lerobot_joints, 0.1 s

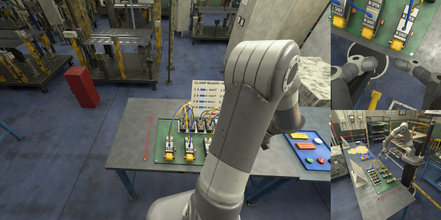R joints 20 24 -47 124 28 60 -24, 327 -338 229, 22 14 -96, 4 -99 -14, 27, tips 0 -26 158, 30 125 157, 0 24 160, -30 125 157. Torso joints 893. Base. Head -13 45. Camera 20 138 905, 69 -16 -71, -22 -97 0
{"j1.pos": 19.8, "j2.pos": 23.9, "j3.pos": -47.5, "j4.pos": 123.9, "j5.pos": 27.8, "j6.pos": 59.7, "j7.pos": -24.1, "grip.pos": 18, "thumb_x.pos": 0.0, "thumb_y.pos": -26.4, "thumb_z.pos": 157.8, "index_x.pos": 30.3, "index_y.pos": 125.0, "index_z.pos": 156.8, "middle_x.pos": 0.0, "middle_y.pos": 24.3, "middle_z.pos": 160.1, "ring_x.pos": -30.3, "ring_y.pos": 124.7, "ring_z.pos": 156.5, "t1.pos": 893.2, "forward.pos": 0.0, "left.pos": 0.0, "turn_left.pos": 0.0, "pan.pos": -12.9, "tilt.pos": 45.2}

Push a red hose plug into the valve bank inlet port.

{"j1.pos": 11.9, "j2.pos": 18.9, "j3.pos": -45.7, "j4.pos": 126.0, "j5.pos": 14.8, "j6.pos": 57.3, "j7.pos": -0.5, "grip.pos": 18, "thumb_x.pos": 0.0, "thumb_y.pos": -26.5, "thumb_z.pos": 158.1, "index_x.pos": 30.3, "index_y.pos": 124.5, "index_z.pos": 157.0, "middle_x.pos": 0.0, "middle_y.pos": 24.6, "middle_z.pos": 160.2, "ring_x.pos": -30.3, "ring_y.pos": 124.3, "ring_z.pos": 156.9, "t1.pos": 892.4, "forward.pos": 0.0, "left.pos": 0.0, "turn_left.pos": 0.0, "pan.pos": -12.9, "tilt.pos": 45.2}
